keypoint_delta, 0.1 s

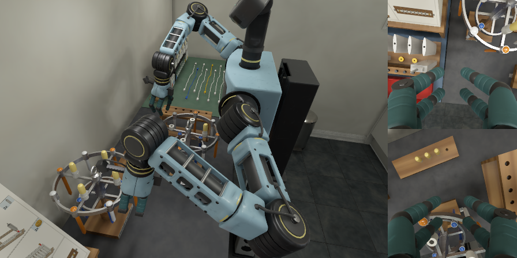R -120 572 868, -8 99 5, 47 -1 88, 32, tips 19 -24 131, 19 24 131, -19 24 131, -19 -24 131. L -122 503 344, -20 98 2, 7 -1 100, 23, tips 18 19 131, 19 -19 131, -19 -19 131, -19 20 131. Base. Camera 854, 3 61 79, 100 -4 0

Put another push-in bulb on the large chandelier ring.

R452559507488499515496500499t500500500i500500499m500501500r500500500 L500500500501500504500500495t500500500i500500500m500500500r500500500 B500500500
